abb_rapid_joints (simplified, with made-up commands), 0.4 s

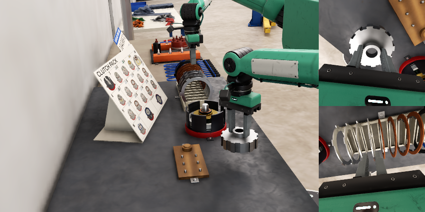R joints 121 49 -120 117 -74 76 -118, 505 -231 1046, -1 1 -100, -1 -100 -1, 16. L joints 104 68 -108 126 -89 83 -83, 451 319 980, -1 0 -100, 64 -77 -1, 40. Torso joints 643. Camera 699 1196 1450, -2 -92 -39, -100 5 -7
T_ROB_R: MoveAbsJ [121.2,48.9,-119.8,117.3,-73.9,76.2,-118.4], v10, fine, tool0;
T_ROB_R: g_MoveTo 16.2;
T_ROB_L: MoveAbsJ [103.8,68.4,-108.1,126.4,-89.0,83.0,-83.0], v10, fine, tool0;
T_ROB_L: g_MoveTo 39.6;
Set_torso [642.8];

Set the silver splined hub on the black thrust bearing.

T_ROB_R: MoveAbsJ [121.2,49.0,-119.8,117.5,-74.0,76.2,-118.3], v10, fine, tool0;
T_ROB_L: MoveAbsJ [104.4,52.6,-105.2,123.8,-84.9,82.4,-68.4], v300, fine, tool0;
T_ROB_L: g_MoveTo 25.7;
